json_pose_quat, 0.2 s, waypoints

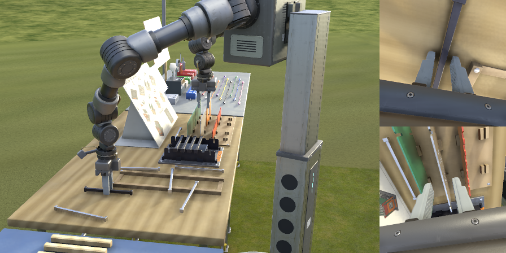R 414 -221 150, 0 0 -100, -94 -35 0, 32. L 414 483 9, 0 0 -100, 37 -93 0, 26. Base. Camera -553 1608 708, 47 -83 -31, -87 -50 1
{"right": {"position": [0.414, -0.221, 0.150], "rotation": [0.002, 0.821, -0.571, 0.000], "gripper": 0.032}, "left": {"position": [0.414, 0.483, 0.009], "rotation": [0.001, -0.982, -0.189, -0.001], "gripper": 0.026}, "base": [0.000, 0.000, 0.000]}

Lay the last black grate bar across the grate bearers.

{"right": {"rotation": [0.003, 0.821, -0.572, 0.000]}, "left": {"position": [0.413, 0.483, 0.009], "gripper": 0.003}}
